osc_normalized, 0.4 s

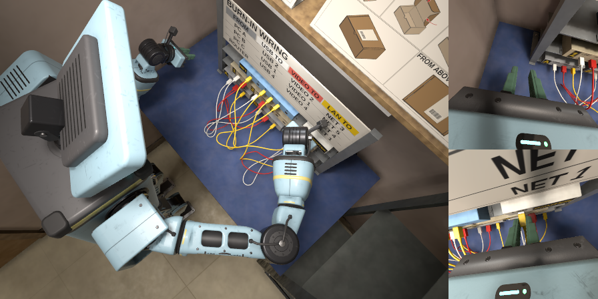R 597 -321 214, 49 0 -87, -1 -100 -1, 13. L 511 244 186, 72 0 -70, -1 -100 -1, 24. Base. Camera 162 -379 1166, 19 21 -96, 76 -65 0

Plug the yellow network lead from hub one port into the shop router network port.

[0.041, 0.001, 0.001, 0.000, 0.000, 0.000, 1.00, 0.000, 0.000, 0.000, 0.000, 0.000, 0.000, 0.57, -0.002, 0.000, -0.001]
